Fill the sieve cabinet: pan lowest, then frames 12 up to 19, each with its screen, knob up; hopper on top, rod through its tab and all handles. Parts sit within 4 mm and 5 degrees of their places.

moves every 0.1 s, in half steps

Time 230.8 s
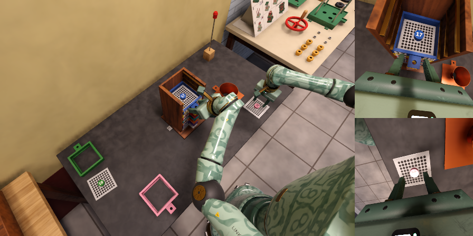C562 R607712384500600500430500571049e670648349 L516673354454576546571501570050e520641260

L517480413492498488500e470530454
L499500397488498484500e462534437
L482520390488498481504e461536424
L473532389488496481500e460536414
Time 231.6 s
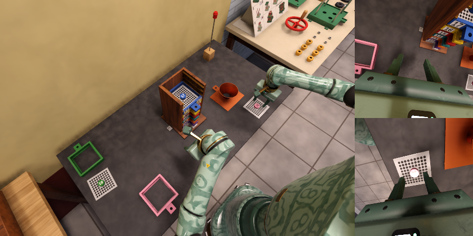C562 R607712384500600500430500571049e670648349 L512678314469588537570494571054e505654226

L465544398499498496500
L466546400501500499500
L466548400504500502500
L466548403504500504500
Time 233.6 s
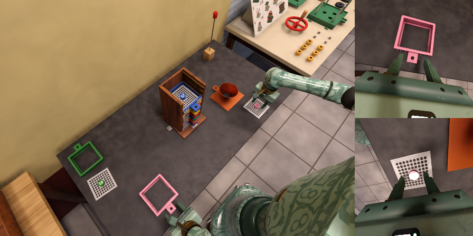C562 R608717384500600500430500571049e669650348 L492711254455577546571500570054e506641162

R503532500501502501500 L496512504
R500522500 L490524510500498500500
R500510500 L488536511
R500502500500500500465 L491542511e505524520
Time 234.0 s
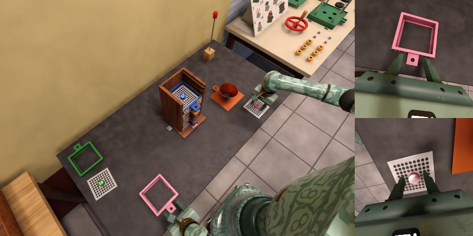C562 R608722384500600500430500572049e668652346 L490717256455577546571500571054e507644164

L493534507
R500500500 L497524503
hold
L503504500
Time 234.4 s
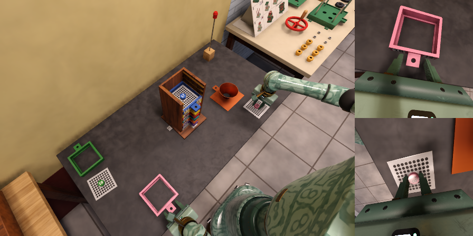C562 R608722384500600500430500572027e668652346 L490721257455577546571500571054e508647167

hold
L500500500500500500462
hold
hold
hold
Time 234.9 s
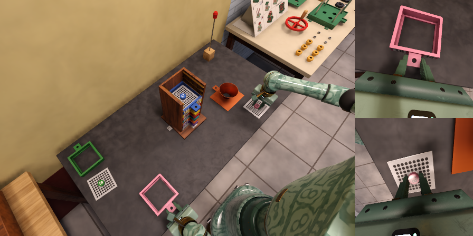C562 R608722384500600500430500572027e668652346 L490721257455577546571500571031e508647167

R500488500
R501466499
R488440493
R465424480497500500500e490486515 L501498499
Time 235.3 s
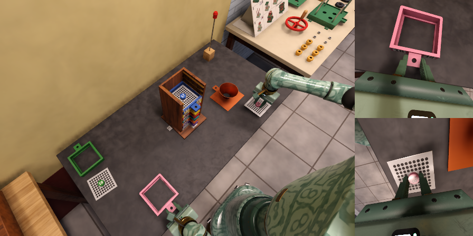C562 R608717384500600500431500572027e669649348 L490721257455577546571500571031e508647167

R443422468 L501486499
R425430458494498500500 L499466499
R415436453494498500500 L505440509
R414438452494500500500 L519420526499502499500
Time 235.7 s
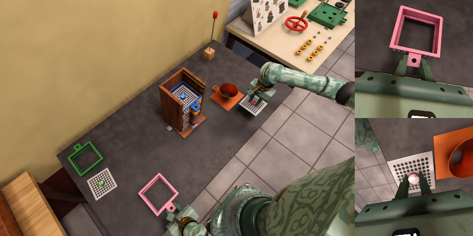C562 R592700376500600497430502571027e660648352 L490714257455577546571500571031e507644166

R414438452494500500500 L531412545497504497500
R414438452494500500500 L541414558496504496500
R414440452493500501500 L546420567497504494500e490532559
R417440452493500501500 L547422568499504496500e492538573
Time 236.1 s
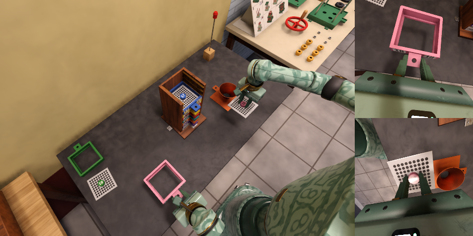C562 R574687365500600493430505571027e644644356 L499696268459580545573499568031e504648173

R417438452494500500500 L549424570497502497500e497546588
R417438452494500500500 L549426572e507550604
R415438453496500501500 L548430575e513546616
R414438452496500501500 L551436575
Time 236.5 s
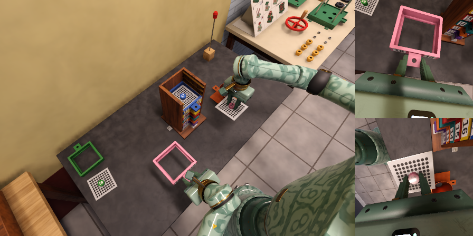C562 R556674355500599489430508571027e626636357 L509681284461581544574499568031e505657195

R415438451496500501500 L554442578500500503500
R417438452496500501500e414458479 L555446582501498504500
R417440452494500503500e415458470 L560454584e552518626
R417440452493500501500e416454463 L562462584503498503500e557508616
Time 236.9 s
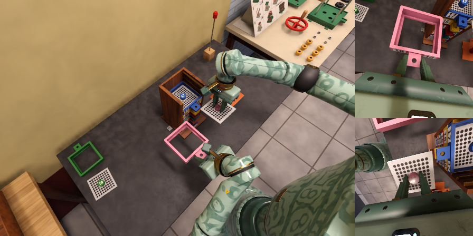C562 R537661345500599486430510571027e607626352 L521670301459580544573500568031e514664223

R428446458 L564468586504496504500e559498604
R446460469499502501500 L565476584505496506500e555488594
R468476481 L558484574
R488490493499500501500 L545490557504500502500
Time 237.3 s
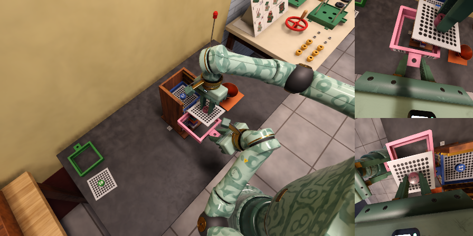C562 R526653338500599483431512571027e595618345 L533665317456578544571501570031e526662243

L527494535504500502500
L511498512
L503500500
hold
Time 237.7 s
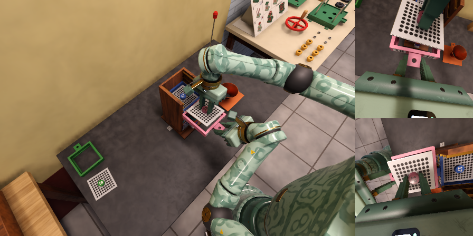C562 R525652338500599483430512571027e595618345 L538664324455577546571500570031e528660247

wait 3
R501498499
hold
hold
R499506499
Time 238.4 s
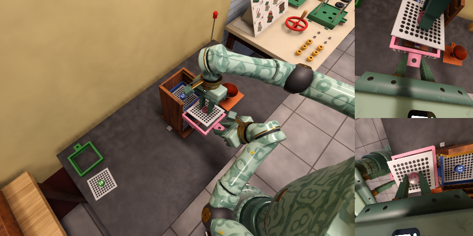C562 R525653338500599483430512571027e595618345 L537664324455577546571500570031e528660247

R497516500
R497522500499498501500
R500522500
R501522501
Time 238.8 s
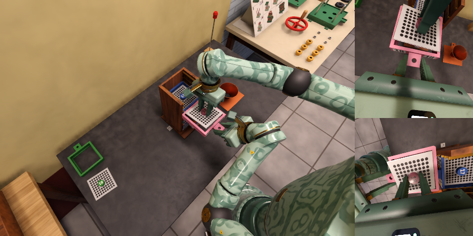C562 R525657338499598482430512570027e595621344 L537664324455577546571500570031e528660247

R501522501503502500500
R500520500511500500500
R500518497520500501500
R500516497523500501500
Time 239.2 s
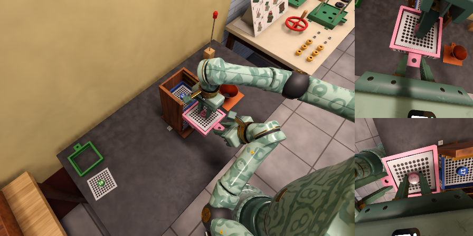C562 R524661338499599490430507571027e595624344 L537664324455577546571500570031e528660247

R500514497521500499500
R500508497513500499500
R500502497506500500516
R501498499500500500500
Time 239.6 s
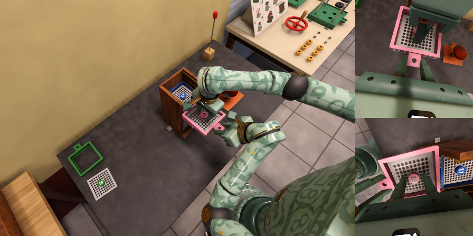C562 R524664338499600500430499571043e595625343 L537664324455577546571500570031e528660247

hold
hold
R500496500
R500482500
R500466500
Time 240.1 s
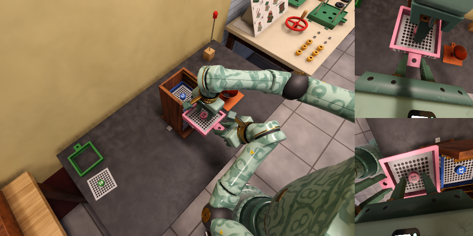C562 R524662338500600500430500571043e595624344 L537664324455577546571500570031e528660247

R501458499
R501460499
R501476499
hold
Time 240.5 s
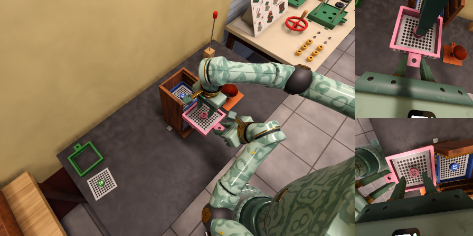C562 R524655338499600500430500571043e594619345 L537664323455577546571500570031e528660247

hold
R514496512 L512512522501502501500
R529494528 L521524543
R548494548e544508535 L514520541501502501500
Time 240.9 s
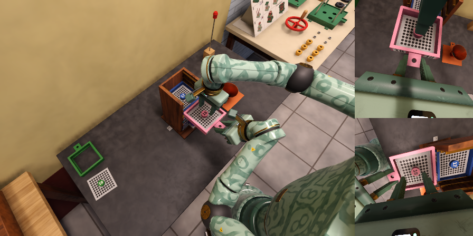C562 R526654339500600500430500571043e597618347 L539666326455577546572500570031e528658250

R563494559e558510542 L499508525503502500500e484482512
R569494565 L491500514e481484506
R570490566 L488496511
R570492566 L487498512
